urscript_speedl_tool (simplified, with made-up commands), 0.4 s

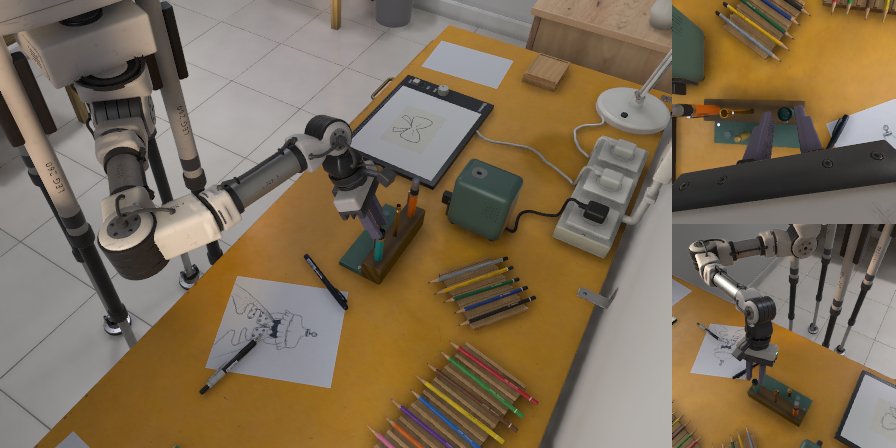R 91 832 731, 44 89 -14, -32 1 -95, 27. Base. Camera 1825, 1 75 66, 100 -1 0

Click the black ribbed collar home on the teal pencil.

speedl(in_tool([0.018, 0.002, 0.000, 0.00, 0.00, 0.00]), a=5)
rq_move(193)
set_base([0.000, 0.000, 0.000])
